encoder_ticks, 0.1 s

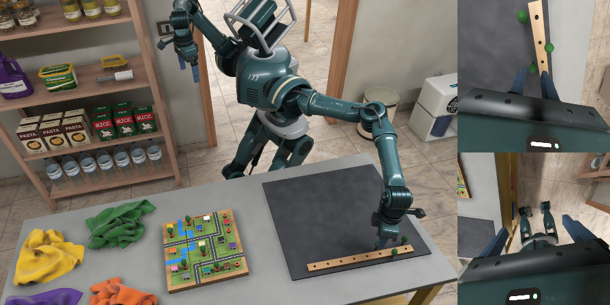R joints 148 17 -106 86 -36 98 -115, 350 -42 405, 0 0 -100, 0 -100 0, 110. L joints 64 116 -87 64 -71 77 81, 104 764 82, 0 0 -100, 71 70 -1, 30. Torso joints 364. Base. Camera 782 1081 1090, -33 -65 -69, -86 51 -8
3735,2245,837,3029,1643,3168,736,110,2776,3364,1060,2774,1244,2927,2970,30,364,0,0,2048

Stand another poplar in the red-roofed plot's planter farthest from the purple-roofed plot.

3736,2245,837,3029,1643,3168,736,110,2777,3363,1053,2776,1245,2921,2972,30,364,0,0,2048
